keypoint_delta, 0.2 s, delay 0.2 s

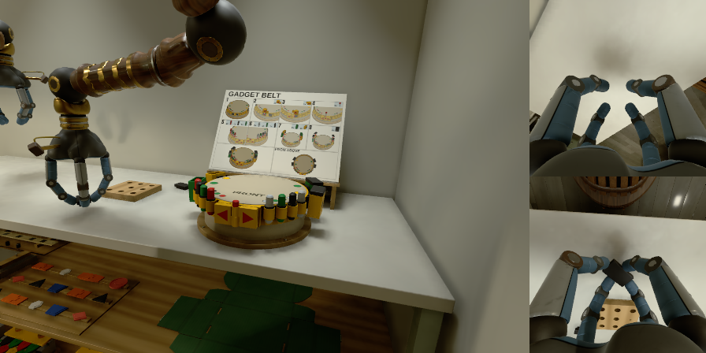R -469 257 707, 0 100 1, -56 0 83, 48, tips 0 -34 178, 24 0 179, 0 34 178, -21 0 178. L -890 88 1011, 0 100 0, 97 0 -23, 50, tips 0 35 179, 34 0 178, 0 -35 179, -35 0 179. Base. Camera 303, 1 25 97, 100 -4 0

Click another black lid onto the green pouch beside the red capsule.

R577467503486500509521500494t500513493i478500487m500480490r520500488 L501500500503499499495499501t500500500i500500500m500500500r500500500 B500500500
